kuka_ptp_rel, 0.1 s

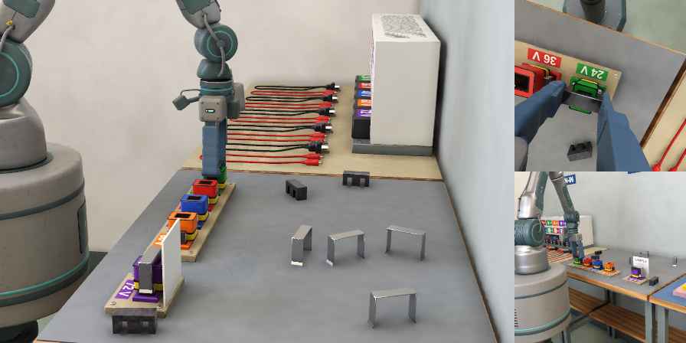R joints 0 24 129 -1 27 24, 438 0 58, 0 0 -100, 39 92 0, 54. Torso joints 163. Camera 152 -1392 481, 25 92 -29, 97 -26 0

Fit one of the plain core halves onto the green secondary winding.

GRIP(64.5)
